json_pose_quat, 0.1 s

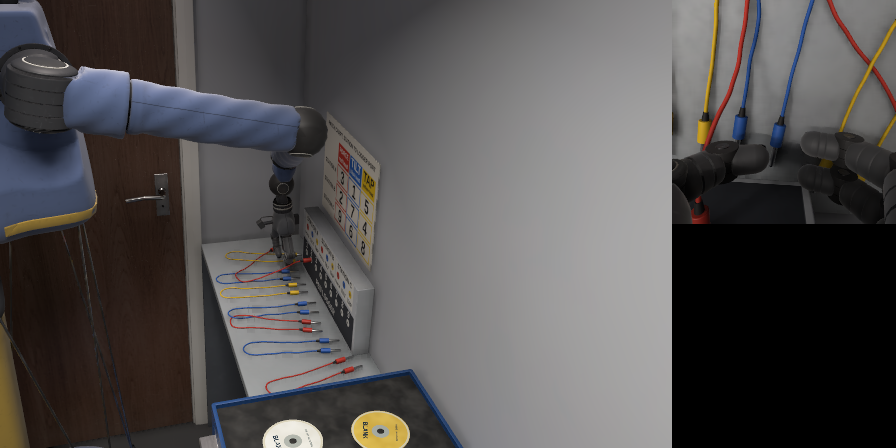R 755 55 49, 6 -2 -100, 18 98 -1, 24, tips 0 -24 158, 15 23 160, -15 23 160. Base. Camera -65 -1661 1144, 45 77 -45, 88 -48 6
{"arm": {"position": [0.755, 0.055, 0.049], "rotation": [0.031, 0.090, 0.995, -0.008], "gripper": 0.024, "thumb": [0.000, -0.024, 0.158], "index": [0.015, 0.023, 0.160], "middle": [-0.015, 0.023, 0.160]}, "base": [0.000, 0.000, 0.000]}

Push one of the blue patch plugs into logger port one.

{"arm": {"position": [0.756, 0.056, 0.021], "rotation": [0.034, 0.064, 0.997, -0.005], "gripper": 0.025, "thumb": [0.000, -0.024, 0.159]}}
